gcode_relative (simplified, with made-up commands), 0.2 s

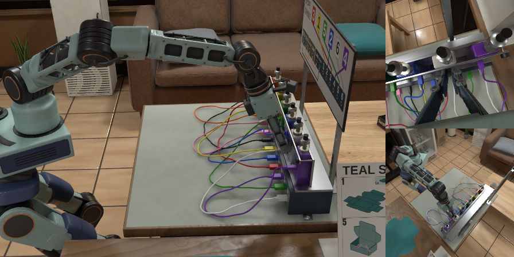R 576 -490 918, 35 -20 -92, -48 -88 0, 12. Base. Camera -139 -1312 1623, 40 75 -52, 87 -49 -3

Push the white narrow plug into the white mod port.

G91 G1 X0.0 Y0.0 Z0.0 A0.0 B0.0 C0.0 S6.8
